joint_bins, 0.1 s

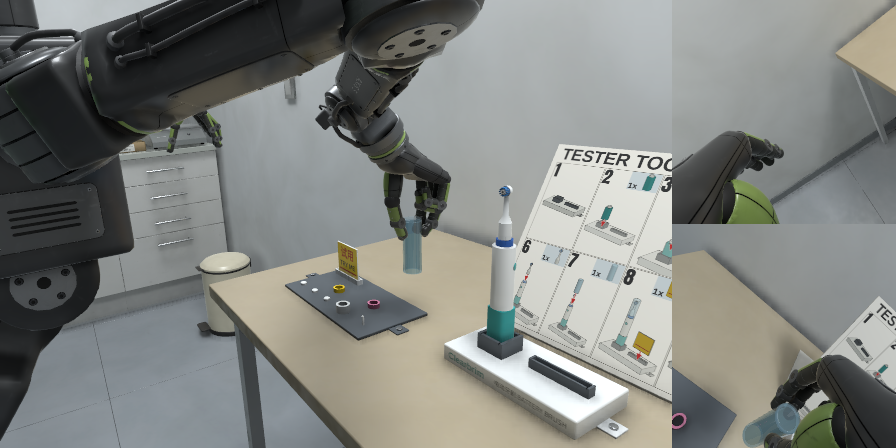R joints 115 50 -121 122 -121 60 -100, 478 -184 163, 0 0 -100, 100 4 0, 20, tips 15 29 124, 24 64 125, 6 63 125, -10 40 60, -21 41 55. L joints 51 114 -47 118 99 -53 12, 355 470 252, 0 0 -100, -100 0 0, 96, tips 15 12 123, 21 -106 124, 4 -106 125, -13 -107 122, -28 -104 102. Torso joints 425. Base. Camera 17 -721 379, 50 82 -28, 84 -53 -5

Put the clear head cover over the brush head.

139 136 128 125 144 128 107 15 128 128 128 128 128 128 128 128 128 128 128 127 128 128 127 128 128 128 128 128 128 128 255 128 128 128 128 128 128 128 128 128 128 128 128 128 128 128 128 128 128 128
